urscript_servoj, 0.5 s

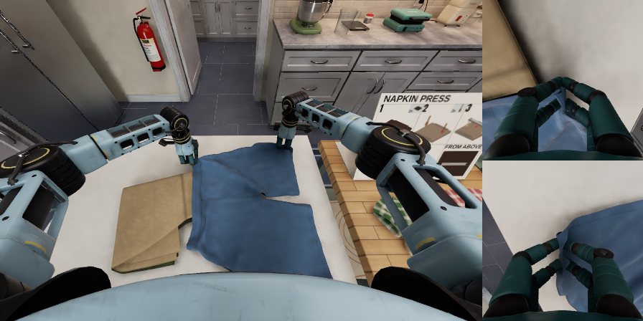R joints 76 20 -91 49 -96 77 40, 604 -184 56, 0 0 -100, -98 18 0, 0, tips 18 -9 129, 19 6 128, -19 9 129, -19 -7 129. L joints 70 40 -86 81 -104 79 42, 530 212 48, 0 0 -100, 100 0 0, 0, tips 19 4 131, 19 -5 132, -19 -7 129, -19 8 129. Torso joints 701. Base. Head 0 54. Camera 127 0 610, 58 0 -81, 0 -100 0
servoj([1.3350, 0.3545, -1.5838, 0.8550, -1.6808, 1.3519, 0.6937]) # right
rq_move(255) # right
set_thumb([0.018, -0.009, 0.129]) # right
set_index([0.019, 0.006, 0.128]) # right
set_middle([-0.019, 0.009, 0.129]) # right
set_ring([-0.019, -0.007, 0.129]) # right
servoj([1.2255, 0.6907, -1.4980, 1.4073, -1.8144, 1.3815, 0.7308]) # left
rq_move(255) # left
set_thumb([0.019, 0.004, 0.131]) # left
set_index([0.019, -0.005, 0.132]) # left
set_middle([-0.019, -0.007, 0.129]) # left
set_ring([-0.019, 0.008, 0.129]) # left
set_torso([0.701])
set_base([0.000, 0.000, 0.0000])
set_head([0.0003, 0.9488])

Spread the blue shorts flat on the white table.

servoj([1.4476, 0.4526, -1.5915, 1.0365, -1.6857, 1.4926, 0.6053]) # right
set_thumb([0.019, 0.012, 0.117]) # right
set_index([0.019, -0.022, 0.108]) # right
set_middle([-0.019, -0.022, 0.108]) # right
set_ring([-0.019, 0.023, 0.107]) # right
servoj([1.2598, 0.7263, -1.4645, 1.5045, -1.7713, 1.4301, 0.7408]) # left
set_thumb([0.019, -0.022, 0.114]) # left
set_index([0.019, 0.032, 0.102]) # left
set_middle([-0.019, 0.024, 0.107]) # left
set_ring([-0.019, -0.024, 0.107]) # left
set_base([0.000, 0.000, 0.0003])
set_head([-0.0022, 0.9484])
